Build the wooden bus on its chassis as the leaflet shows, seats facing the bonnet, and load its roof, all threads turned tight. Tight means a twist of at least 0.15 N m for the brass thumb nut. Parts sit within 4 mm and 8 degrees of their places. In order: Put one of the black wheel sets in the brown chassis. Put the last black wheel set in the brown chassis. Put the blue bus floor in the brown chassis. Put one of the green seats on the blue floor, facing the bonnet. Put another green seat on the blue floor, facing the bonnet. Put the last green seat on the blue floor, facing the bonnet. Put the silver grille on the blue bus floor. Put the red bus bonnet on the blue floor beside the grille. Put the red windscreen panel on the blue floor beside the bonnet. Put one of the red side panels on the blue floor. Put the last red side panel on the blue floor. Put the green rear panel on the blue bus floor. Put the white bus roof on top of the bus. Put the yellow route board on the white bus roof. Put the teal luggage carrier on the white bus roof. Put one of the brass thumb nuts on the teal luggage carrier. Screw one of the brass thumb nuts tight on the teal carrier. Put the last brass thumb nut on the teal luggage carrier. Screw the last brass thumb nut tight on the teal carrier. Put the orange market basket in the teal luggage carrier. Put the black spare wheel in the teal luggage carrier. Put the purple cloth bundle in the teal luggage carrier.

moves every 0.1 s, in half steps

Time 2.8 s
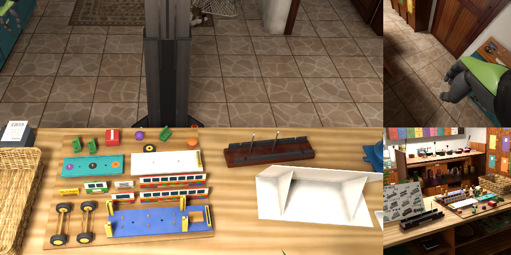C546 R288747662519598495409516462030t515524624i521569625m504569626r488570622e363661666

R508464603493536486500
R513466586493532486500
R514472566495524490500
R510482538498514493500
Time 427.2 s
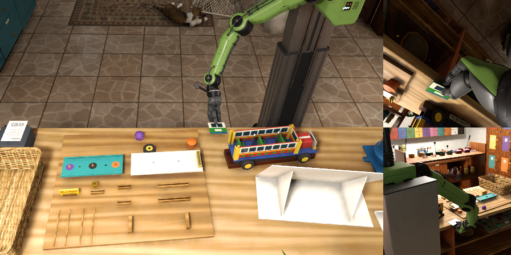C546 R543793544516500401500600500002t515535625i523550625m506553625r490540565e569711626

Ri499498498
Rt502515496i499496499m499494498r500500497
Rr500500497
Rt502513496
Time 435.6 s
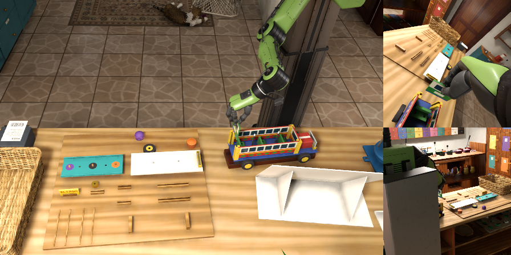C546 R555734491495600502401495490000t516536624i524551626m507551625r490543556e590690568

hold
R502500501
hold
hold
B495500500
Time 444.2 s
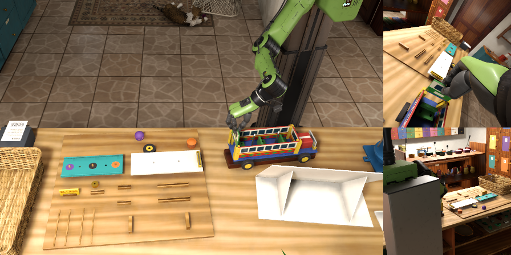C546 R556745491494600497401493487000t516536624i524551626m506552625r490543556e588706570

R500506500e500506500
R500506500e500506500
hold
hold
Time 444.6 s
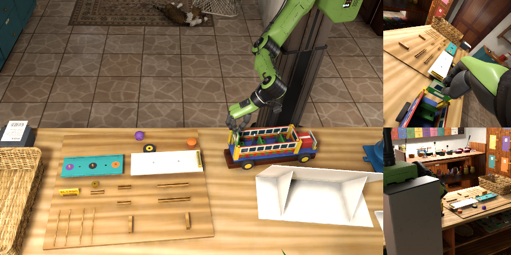C546 R556746491494600497401493487000t516536624i524551626m506552625r490543556e588707570

hold
R502502501
R502512501e500512500
R502528501e500528500
R500544500e500540500
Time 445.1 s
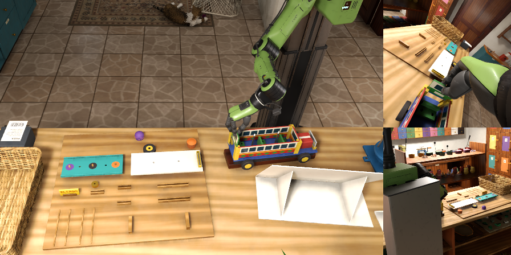C546 R556750491494600497401493487000t516536624i524551626m506552625r490543556e588710570

R501552498e503544500
R501550498t501514495i499497499m499495498e502544501
R500542500e500542500
R500532500e498540499
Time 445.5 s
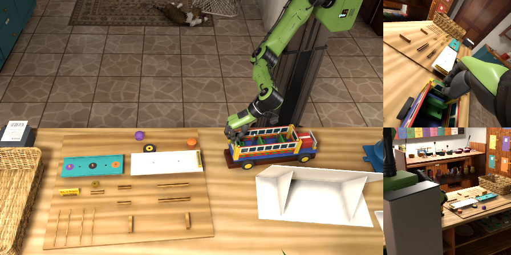C546 R556760491494600497401494487000t515536624i524551626m506552626r490543556e589719570

Re498526499
hold
hold
hold
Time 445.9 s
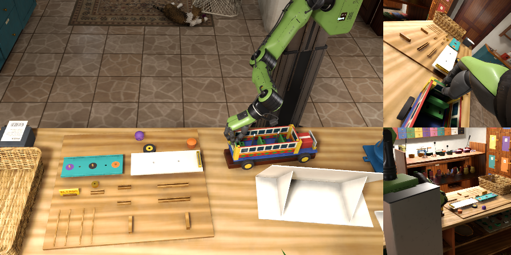C546 R556761491494600497401493487000t515537624i524551626m506552626r490543556e588723570

R502502501
Rt501511497m500495498
Rt501504499i500499500m500498499
Rt500499500i500501500m500501500
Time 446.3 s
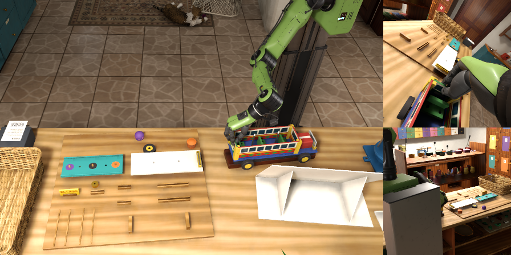C546 R556761491494600497401493487001t515536624i524552626m506553626r490543556e588723570

Rt500498500i500503501m500502500
Rt500497500i500503500m500503500
R500500500t500496500i499504500m500504500
Rt500494500i499509499m500508500r500498504
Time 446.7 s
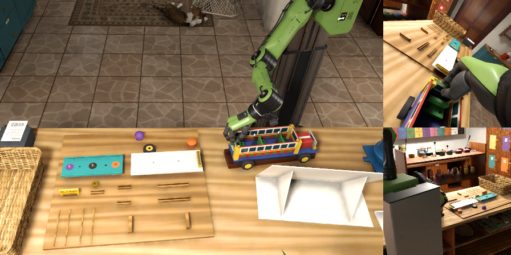C546 R556761491494600497401493487008t515532624i523553626m506556626r490543556e588723570

Rt500497500r500497506
Rt500501500r500497507
Rt500502500i501503499r500499506
hold
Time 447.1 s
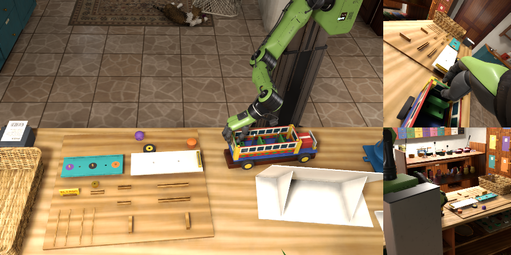C546 R556761491494600497401493487016t515531624i524563626m506562626r490540564e588723570

Rr500501503
hold
Rr500500501
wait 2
R500492500e500492500
R500476500e500478500
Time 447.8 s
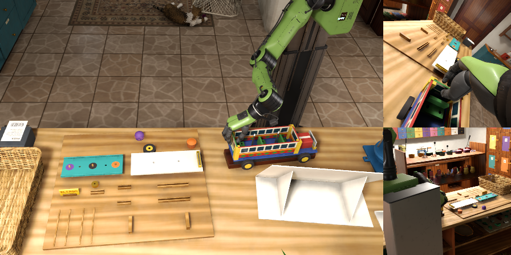C546 R556761491494600497401493487016t515531624i524562625m506562626r490540566e588722570

R502460501e500464500
R502448501e498456499
R502448501e498454499
R500452500e500454500
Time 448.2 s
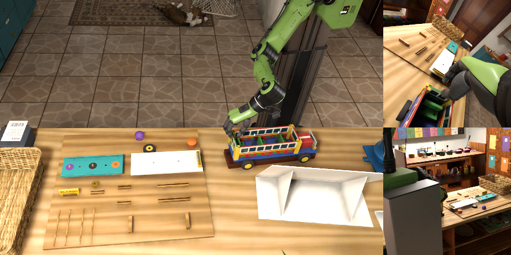C546 R556751491493600497401493487016t515531624i524562625m506562626r490540566e588714570

R500454500e500454500
R500456500e500456500
R502462501e500458500
R502474501e502464501
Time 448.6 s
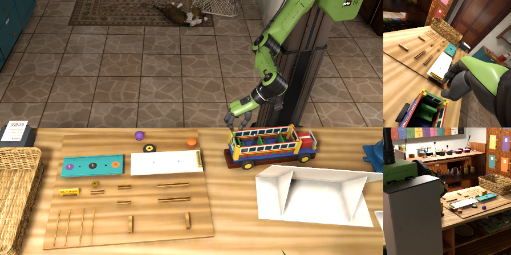C546 R556741491494600497401493487016t515531624i524562625m506562626r490540566e588704570

hold
hold
hold
hold
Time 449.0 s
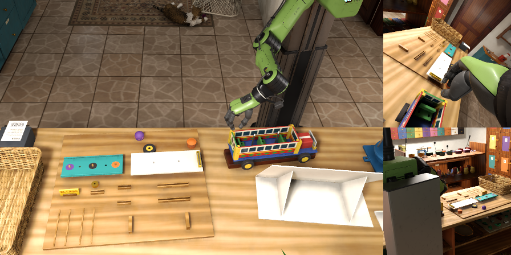C546 R556740491494600497401493487016t515531624i524562625m506562626r490540566e588702570

hold
R524472500504506495500t500494500i500505500m501506499
R547448504506508490500t500493500i500507500m501507499
R549438511503502497500
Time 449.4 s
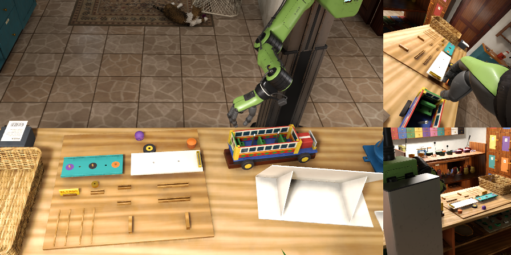C546 R561735491497600499401497490024t515527624i524566625m506567625r490540566e590701568

R537444519496494507500
R520464517496494507500
hold
hold
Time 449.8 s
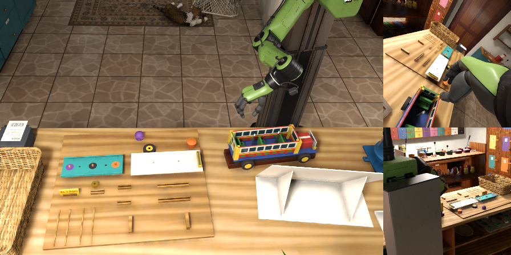C546 R565727494493600497401493488030t515525624i524569625m507569625r490540566e588701570

hold
hold
hold
B500500502
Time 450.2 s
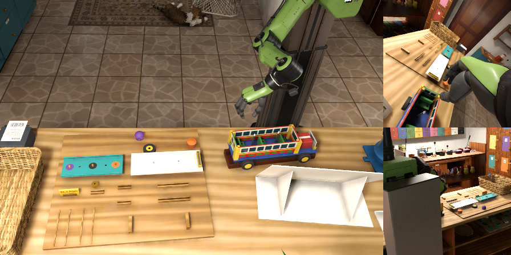C546 R565727494493600497401493488030t515524624i524569625m507569625r490540566e588701570

B500500506
B500500514
B500500522
B500500529
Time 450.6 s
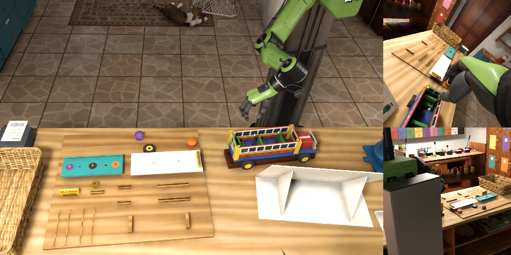C546 R571727490494600497402493484030t515525624i524569625m507569625r490540566e591701567

R503498500 B500500535
B500500542
B500500549
B500500555
